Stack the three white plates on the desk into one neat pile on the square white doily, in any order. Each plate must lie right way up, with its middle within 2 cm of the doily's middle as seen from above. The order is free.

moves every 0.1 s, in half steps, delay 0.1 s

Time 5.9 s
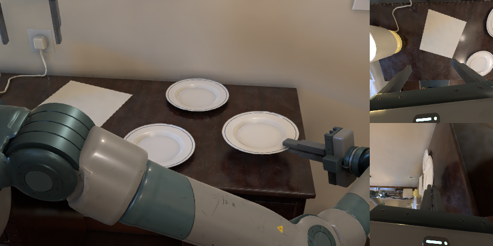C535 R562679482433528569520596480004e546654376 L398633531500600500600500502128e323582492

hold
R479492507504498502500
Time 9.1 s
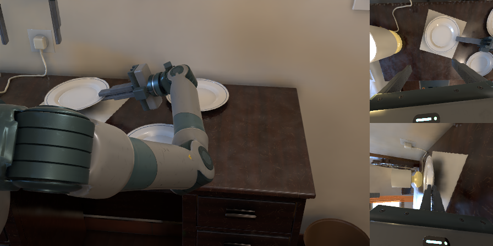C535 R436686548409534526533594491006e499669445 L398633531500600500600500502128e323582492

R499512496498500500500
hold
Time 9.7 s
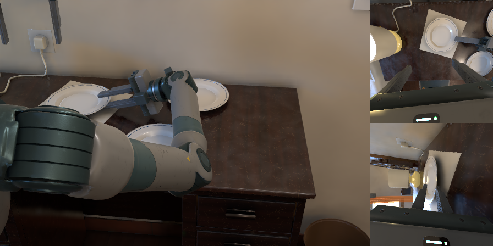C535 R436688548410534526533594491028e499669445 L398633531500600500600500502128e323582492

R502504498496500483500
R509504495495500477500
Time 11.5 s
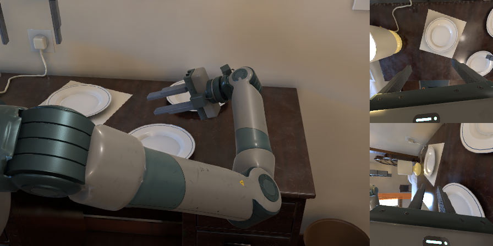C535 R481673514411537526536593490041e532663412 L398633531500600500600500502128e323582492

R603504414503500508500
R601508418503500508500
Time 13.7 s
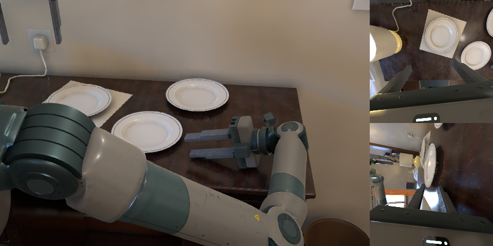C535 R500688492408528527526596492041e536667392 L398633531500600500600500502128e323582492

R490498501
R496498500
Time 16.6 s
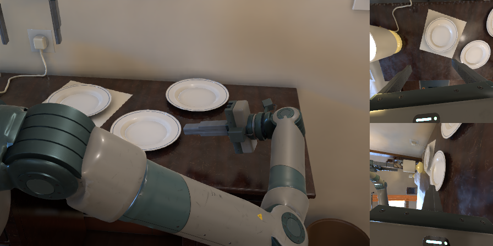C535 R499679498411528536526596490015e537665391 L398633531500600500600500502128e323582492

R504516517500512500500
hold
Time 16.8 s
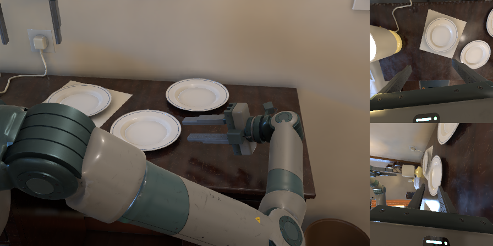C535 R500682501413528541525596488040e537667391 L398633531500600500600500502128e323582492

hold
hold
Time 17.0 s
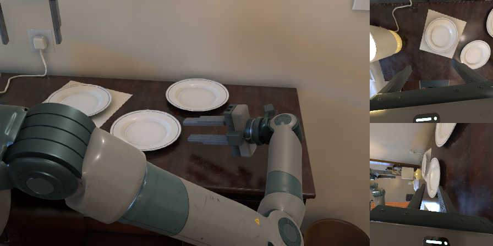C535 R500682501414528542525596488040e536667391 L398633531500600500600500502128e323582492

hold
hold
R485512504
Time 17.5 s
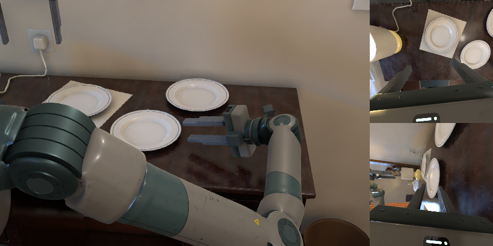C535 R498685502414528542525596488040e535668391 L398633531500600500600500502128e323582492

R455522519
R458512517
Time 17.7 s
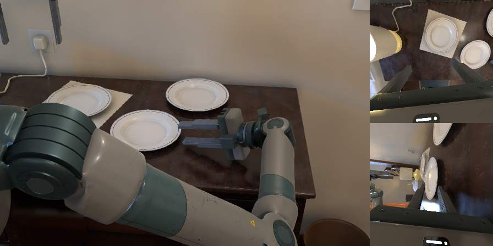C535 R495687504414528542525596488040e533670393 L398633531500600500600500502128e323582492

R462506515
R466502514
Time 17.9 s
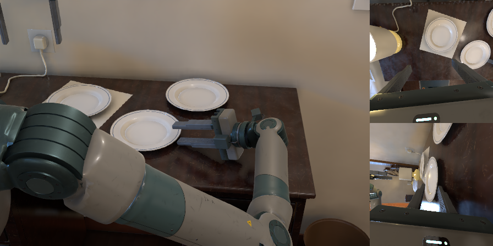C535 R491688505414528542525596488040e532671394 L398633531500600500600500502128e323582492

R470502512
hold
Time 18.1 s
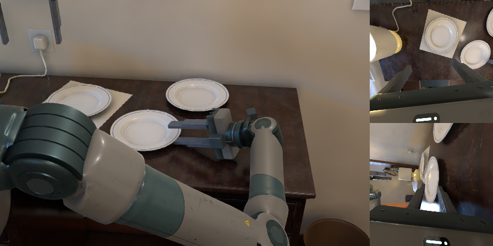C535 R489689507414528542525596488040e531672395 L398633531500600500600500502128e324582492

hold
R496496500
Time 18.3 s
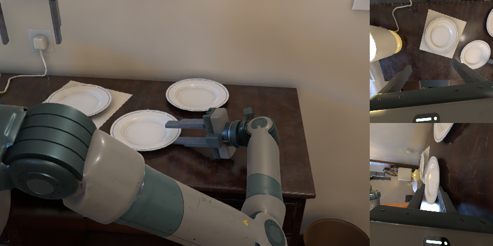C535 R488689507414528542525596488040e531673395 L398633531500600500600500502128e324582492

R498496498500500500460
hold
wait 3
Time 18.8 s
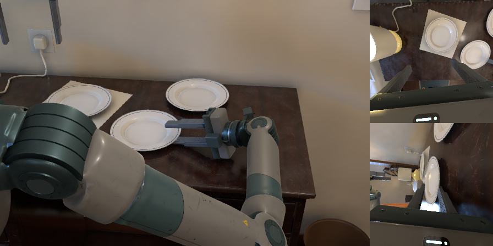C535 R488689507414528542525596488040e531673395 L398633531500600500600500502128e323582492

hold
hold
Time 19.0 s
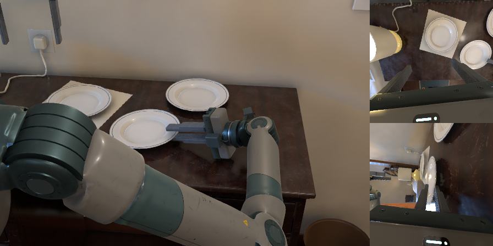C535 R488689507414528542525596488004e531672395 L398633531500600500600500502128e323582492

hold
R498490498
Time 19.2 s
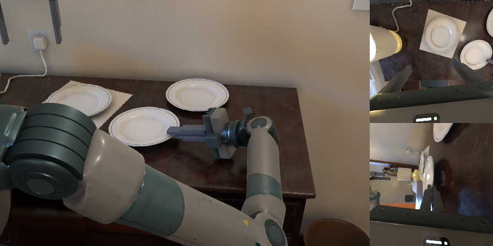C535 R488689507414529542526596487004e531672395 L398633531500600500600500502128e323582492

R498476498e508492503
R498456500e512486503
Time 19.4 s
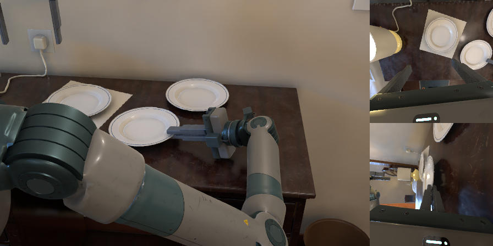C535 R488688507414529542526596487003e531672395 L398633531500600500600500502128e323582492

R498442500e514482504
R496440498e511484505
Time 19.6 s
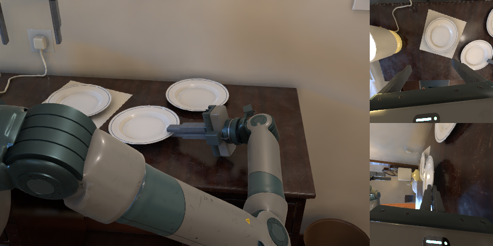C535 R488685507414529542526596487003e533670395 L398633531500600500600500502128e323582492

R496456498503500504500e507490505
Re501498504
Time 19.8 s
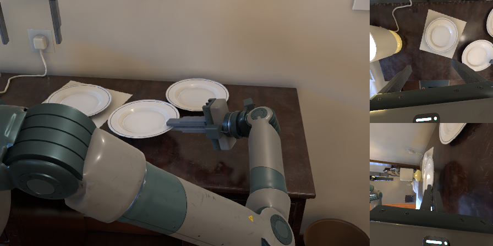C535 R488680507414529542526596487003e534668395 L398633531500600500600500502128e323582492

R498490498
hold
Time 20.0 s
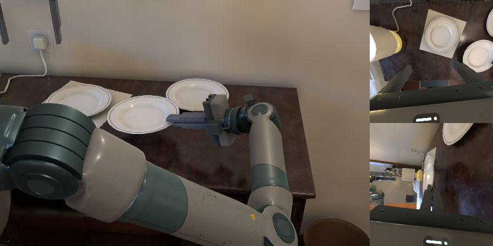C535 R488679507414528542525596488003e535668395 L398633531500600500600500502128e323582492

hold
R481488508500502500500
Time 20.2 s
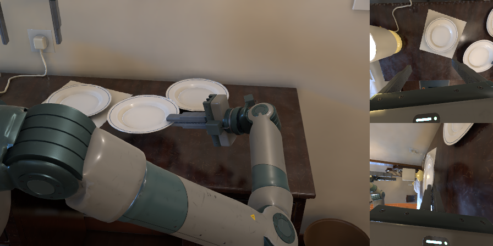C535 R488679507414528542525596488003e535668394 L398633531500600500600500502128e323582492

R459480519500506500500
R431470536500512498500
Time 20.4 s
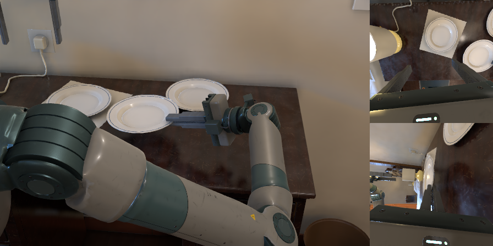C535 R485678509415529543526596487003e535668395 L398633531500600500600500502128e323582492

R412464545500514498500
R399462552500516498500
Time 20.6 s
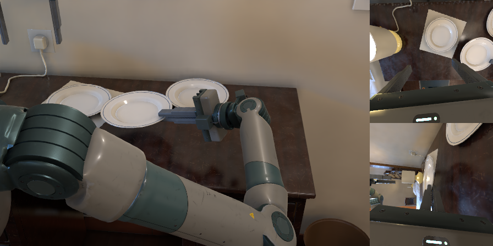C535 R478675513417530547527595485003e534669397 L398633531500600500600500502128e323582492

R394464555498516498500
R390472557498518498500
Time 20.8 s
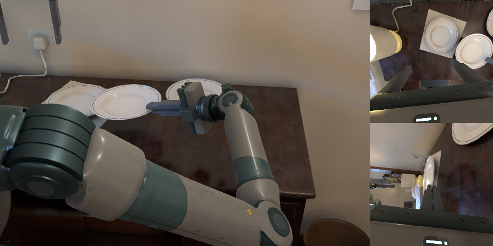C535 R470673518420532551527595483003e532669400 L398633531500600500600500502128e323582492

R390480557498518498500
R388488557498518498500
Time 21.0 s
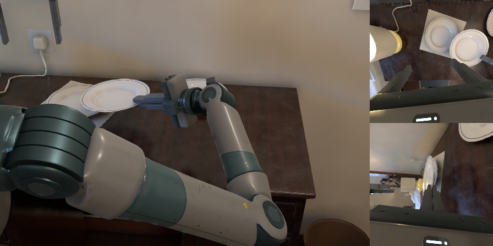C535 R460671523424534555528594480003e530670405 L398633531500600500600500502128e324582492

R388492559498518500500
R386494558498516498500e430530576
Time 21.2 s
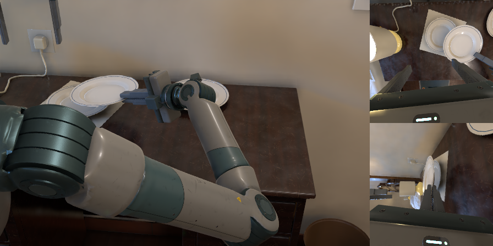C535 R451671528428536559528593477003e526671411 L398633531500600500600500502128e324582492

R388498559500516498500e418534576
R395510553500516498500e411538567
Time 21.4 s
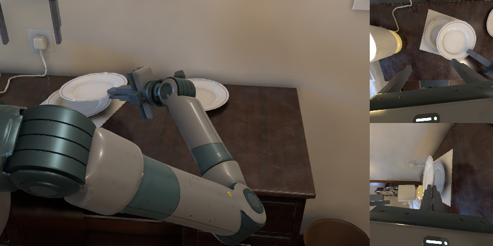C535 R442671533431538562528593475003e520674417 L398633531500600500600500502128e324582492

R409528547500514500500
R438544531500510500500
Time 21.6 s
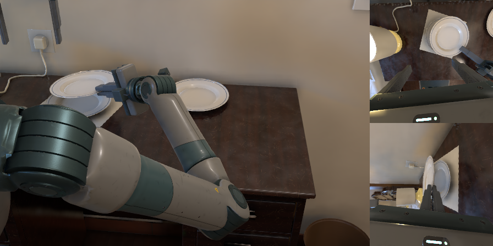C535 R433673538435538565527592473003e513677422 L398633531500600500600500502128e324582492

R468552514
R490548501
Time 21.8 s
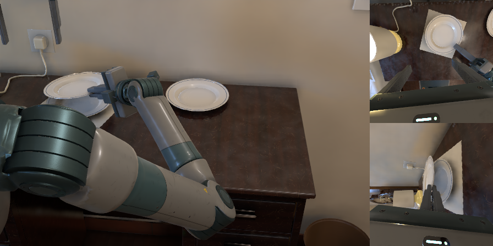C535 R429678540436539566527592472003e508680423 L398633531500600500600500502128e324582492

R498540498500500500514
R500522498
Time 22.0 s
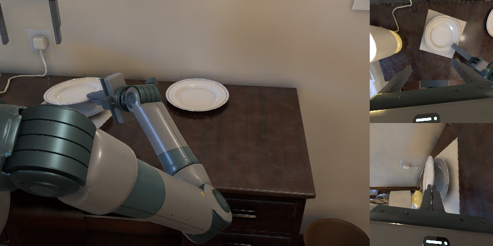C535 R429682540436539566527592472015e508681422 L398633531500600500600500502128e324582492

hold
hold
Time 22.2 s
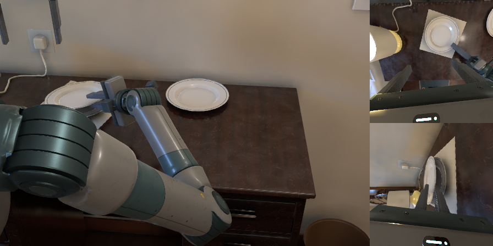C535 R430683540436539566527592472018e508681421 L398633531500600500600500502128e324582492

hold
hold
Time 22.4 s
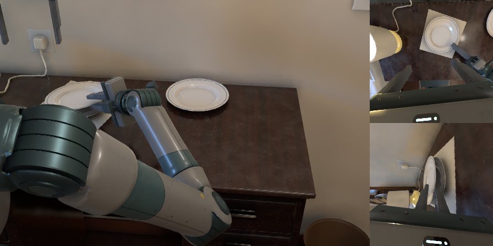C535 R430684540436539566527592472018e508681421 L398633531500600500600500502128e324582492

R498498498495500493500
R498500498487500488500
R496500498480500479500
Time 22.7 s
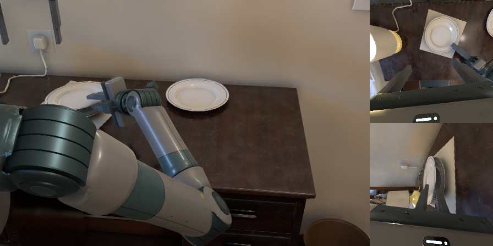C535 R430684540437541566529591471018e508680423 L398633531500600500600500502128e324582492

R498504498473500474500
R500502496471500470500
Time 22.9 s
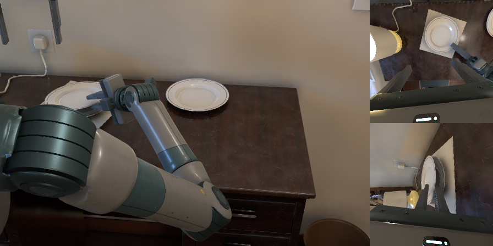C535 R429684540439549563534587465018e508678427 L398633531500600500600500502128e324582492

R505502495471500472500
R507504491477500477500
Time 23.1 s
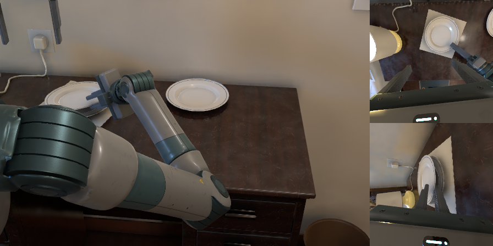C535 R430685540444559558542581458018e507674433 L398633531500600500600500502128e324582492

R512506485484500484500
R517506480
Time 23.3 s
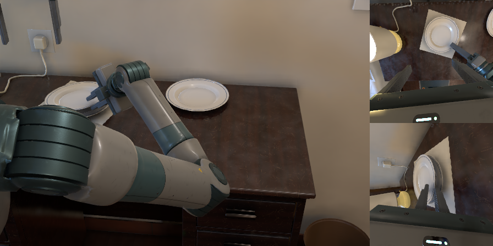C535 R430685539448567554547574452018e507671436 L398633531500600500600500502128e324582492

R519502476
R524486473502504502500
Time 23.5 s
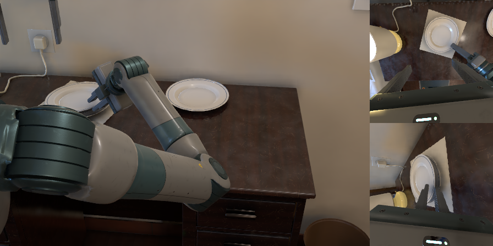C535 R432686537450569552548572451018e509671435 L398633531500600500600500502128e324582492

R530466469505506505500
R543448475509512507500
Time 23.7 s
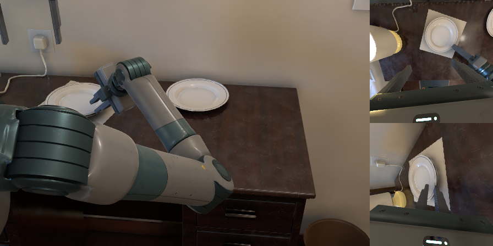C535 R434685535450568553547573451017e511671432 L398633531500600500600500502128e324582492

R560440485511518509503
R581450496511522511500
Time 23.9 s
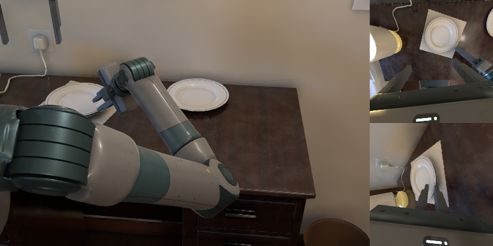C535 R438680533451566557544575451017e515671429 L398633531500600500600500502128e324582492

R598460502513526512506
R616474504515528510500
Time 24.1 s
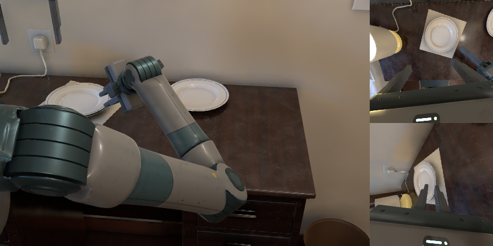C535 R445676533453562562538578451027e519671424 L398633531500600500600500502128e324582492

R625480502519530510508
R633486499519530510500
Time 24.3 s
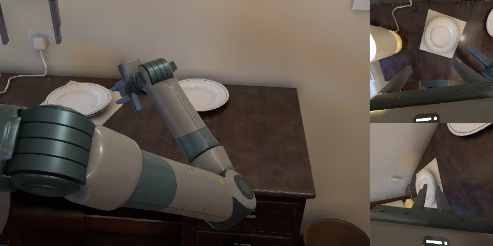C535 R456674534456558569531582451035e523671417 L398633531500600500600500502128e324582492

R636490495521532511504
R638494491521534509500e532510407
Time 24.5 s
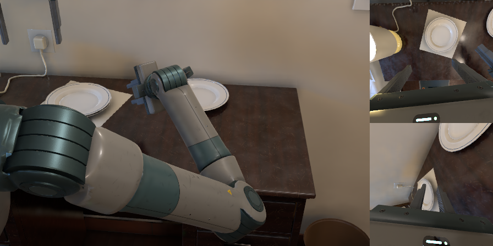C535 R467673533461552576524585453039e526672409 L398633531500600500600500502128e324582492

R634500489523536507500
R631506484523534507500
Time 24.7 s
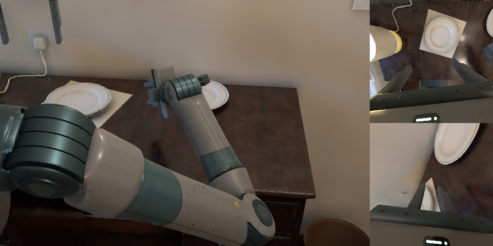C535 R479673533467546582517589457039e529673401 L398633531500600500600500502128e324582492

R625512481522534505500
R615522484520532504500
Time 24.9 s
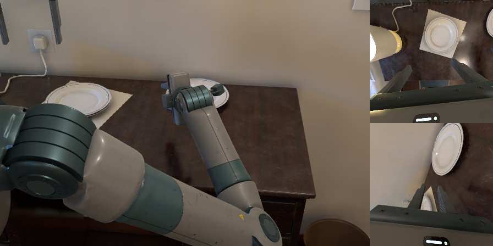C535 R491674532475540588511592462039e529675393 L398633531500600500600500502128e324582492

R600530488520530502500
R577540498516526502500
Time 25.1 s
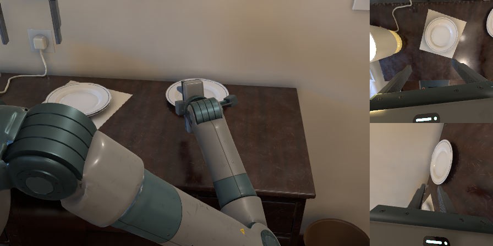C535 R501676530483535592506594466039e527678387 L398633531500600500600500502128e324582492

R556542503514520500500
R530530506
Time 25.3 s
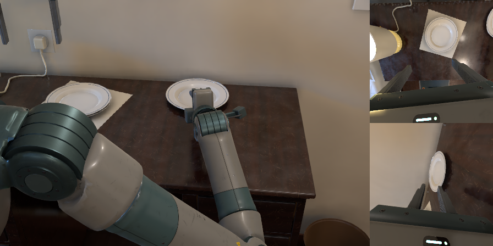C535 R508679530489530595503595470039e523682384 L398633531500600500600500502128e324582492

hold
hold
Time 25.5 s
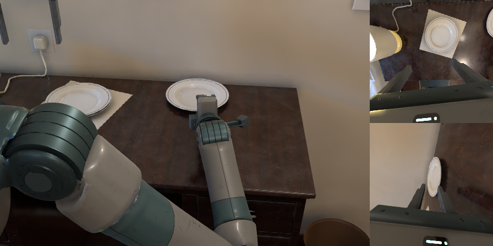C535 R510682531492527596503596473039e522684383 L398633531500600500600500502128e324582492

R498498498500502500500
hold
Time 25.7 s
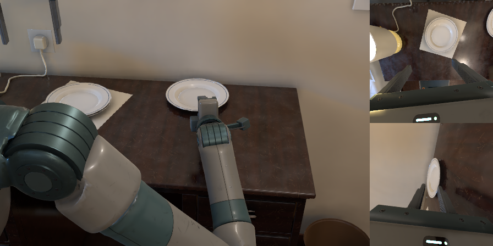C535 R510682531493527596503596473039e521684383 L398633531500600500600500502128e324582492

hold
R496512516
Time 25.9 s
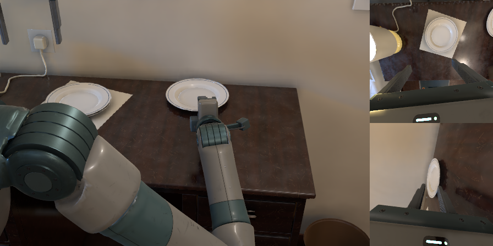C535 R511682531493527596502596473039e521684383 L398633531500600500600500502128e324582492

R494526532
R493532543
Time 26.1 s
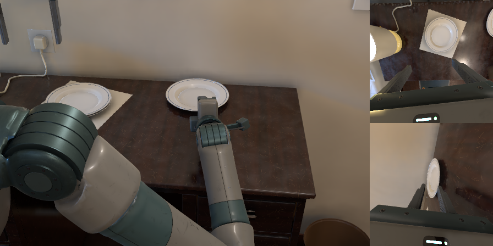C535 R510684532493527596502596473039e520685385 L398633531500600500600500502128e324582492

R494524548
R493514543
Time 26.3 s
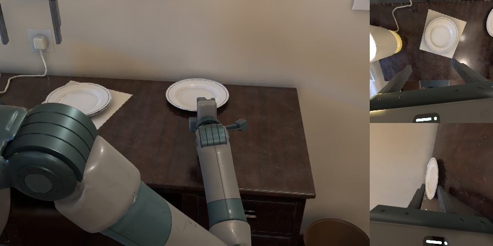C535 R510687536493527596502596473039e518686389 L398633531500600500600500502128e324582492

R495506540
R496502532
